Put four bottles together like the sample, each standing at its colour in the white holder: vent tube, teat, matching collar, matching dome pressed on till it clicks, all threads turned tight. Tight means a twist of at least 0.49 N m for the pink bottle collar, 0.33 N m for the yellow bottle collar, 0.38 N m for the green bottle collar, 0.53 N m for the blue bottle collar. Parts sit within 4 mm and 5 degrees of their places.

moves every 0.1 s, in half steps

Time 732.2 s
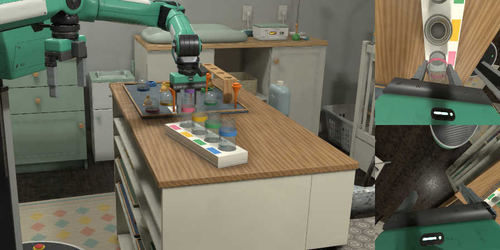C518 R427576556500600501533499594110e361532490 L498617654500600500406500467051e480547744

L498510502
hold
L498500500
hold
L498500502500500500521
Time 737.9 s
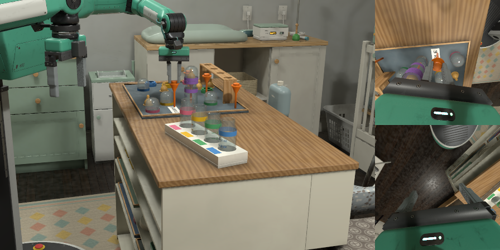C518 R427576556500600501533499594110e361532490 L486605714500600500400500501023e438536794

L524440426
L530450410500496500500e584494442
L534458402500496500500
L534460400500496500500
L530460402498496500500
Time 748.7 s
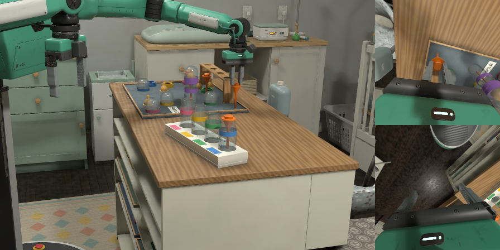C518 R427576556500600501533499594110e361532490 L545612734500600500406500467023e462541774

L498484498
L498468494e502484498
L492454476
L484446444
L478450414
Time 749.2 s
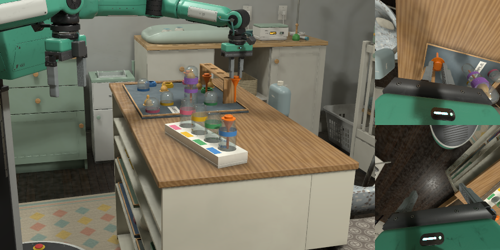C518 R427576556500600501533499594110e361532490 L544602726500600500406500467023e463538774

L476462396
L474472392
L472474390
L472474392
L472474392
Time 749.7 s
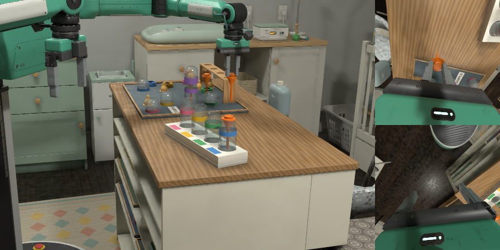C518 R427576556500600501533499594110e361532490 L537595698500600500406500467023e470537765

L472474392e538488442
L472474392
L474474392
L472476390
L472476392
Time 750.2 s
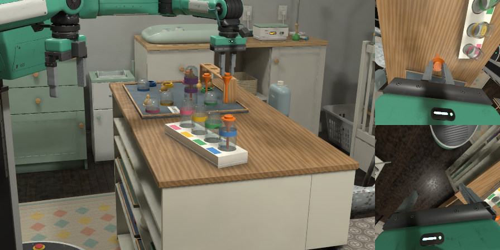C518 R427576556500600501533499594110e361532490 L530589669499600500406500467023e479534749

L472474392
L474474392
L474474392498500498500
L472474392
L472474394e518486410
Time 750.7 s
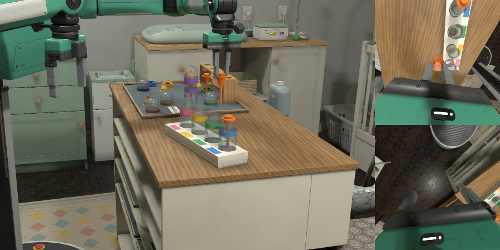C518 R427576555500600501533499594110e361532490 L524583640500600500406500467023e486532729

L472476396e514480406
L474480400e510486406
L478486414
L484494440
L490500468
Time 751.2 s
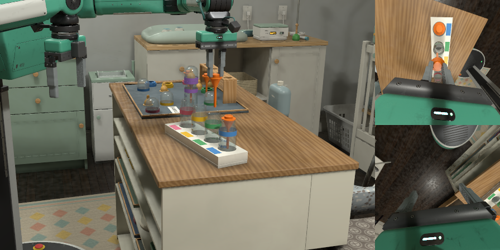C518 R427576555500600501533499594110e361532490 L519579618500600500406500467023e488529708

L496498490
L498498502
hold
hold
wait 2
L500498506
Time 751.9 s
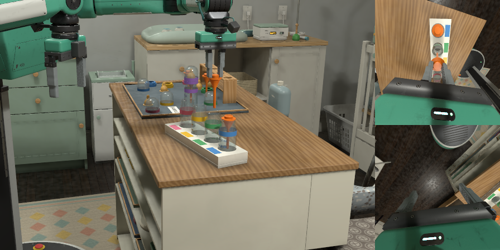C518 R427576555500600501533499594110e360532490 L519579618500600500406500467023e488529707

hold
hold
hold
L498520502
L496542504
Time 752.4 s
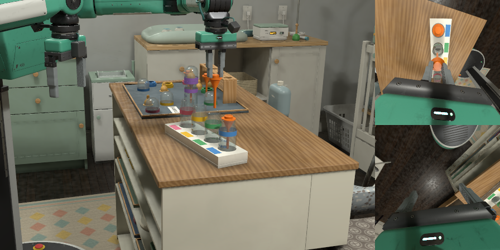C518 R427576555500600501533499594110e360532490 L519581618500600500406500467023e489530707

L496566504
L498576504
L498580504
L500568502500500500500
L500548502
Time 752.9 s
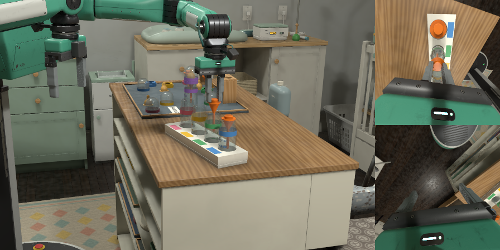C518 R427576555500600501533499594110e360532490 L519599618500600500406500467023e488539707

L498532502
L498520502
L498516502
L498508502
hold
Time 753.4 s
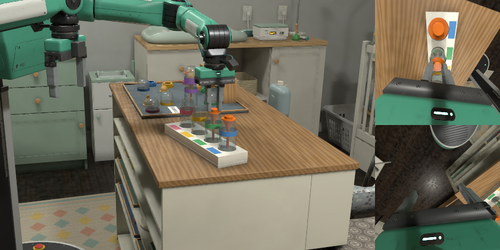C518 R427576555500600501533499594110e360532490 L518605618500600500406500467023e488542707

hold
L498502502500500500521
hold
hold
hold
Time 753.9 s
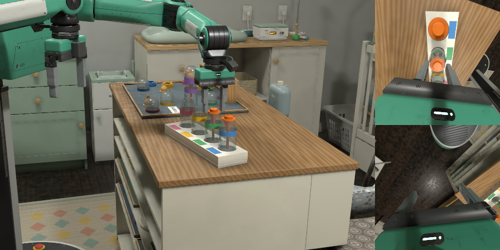C518 R427576555500600501533499594110e361532490 L518606618500600500406500467044e488542706

L498486506
L498466514500498500500
L500462538500492500500
L500474574500486500500
L500490604500482500500
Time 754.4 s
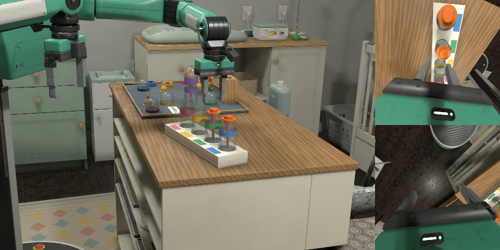C518 R427576555500600501533499594110e360532490 L518600628500600500408500461044e488540714

L500498616500478500500
L500502618500478500500
L498502616500478500500
L498502614500480500500
L498502614500480500500e466496592
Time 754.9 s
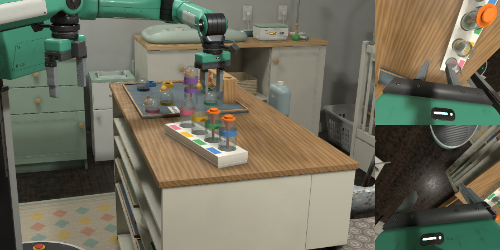C518 R427576556500600501534499594110e360532490 L518601655501600500416500445044e482540742

L500504616500478502500e462494588
L500502616500478502500e456494588
L498504616500478500500
L498502616502478500500
L498502616502478500500
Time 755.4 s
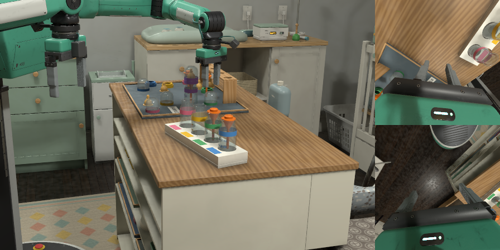C518 R427576556500600501533499594110e360532490 L519602688500600500430500428044e470538765

L498502614500480500500
L498502614500480500500
L498502614500478500500
L498502614502478500500
L498502614502478500500
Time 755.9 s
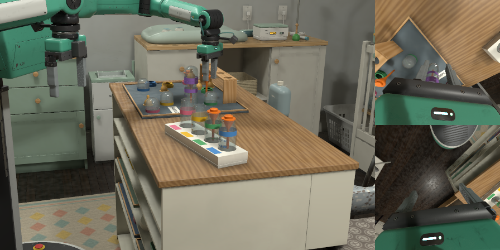C518 R427576556500600501533499594110e361532490 L519603715500600500444500417044e454537783

L498502614500478500500
L498502614500480500500
L498502614500480500500
L498500612500478500500
L498500612500478500500
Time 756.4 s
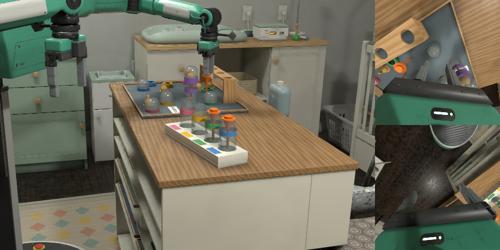C518 R427576556500600501533499594110e361532490 L519604748500600499463499407044e439536793

L498502612502478500500
L498502610502480500500
L496502606500480500500
L496500590500482500500
L498500564500488500500
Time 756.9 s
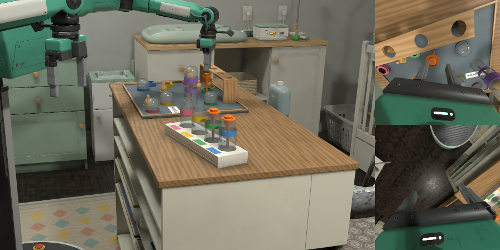C518 R427576556500600501533499594110e361532490 L519605775500600499480499402044e430534798

L498498536502494500500
L498498514
hold
hold
hold
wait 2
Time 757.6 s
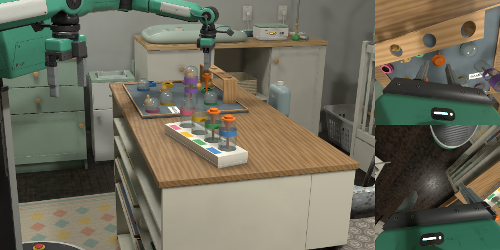C518 R427576556500600501533499594110e361532490 L519605778500600500481500402044e429534799

L496496496
L496496494
hold
hold
hold
Re504508500 L498508498e502514500
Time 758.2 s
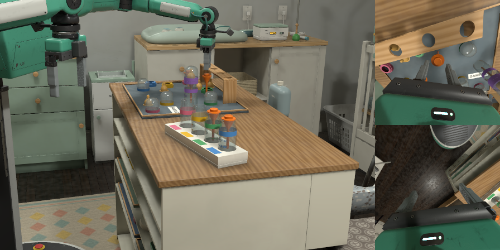C518 R427576556500600501533499594110e361532490 L519605777500600500481500402044e429534799

L496518498
L496522498
L498518498
L498518498
L498516498
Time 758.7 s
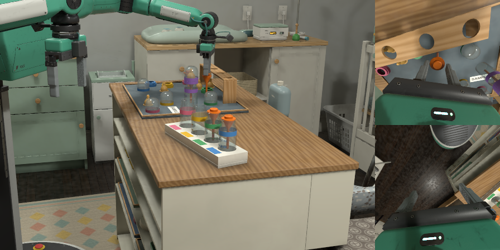C518 R427576556500600501533499594110e361532491 L518611777500600500481500402044e430536798

hold
hold
hold
L496498500500500498476
hold
hold
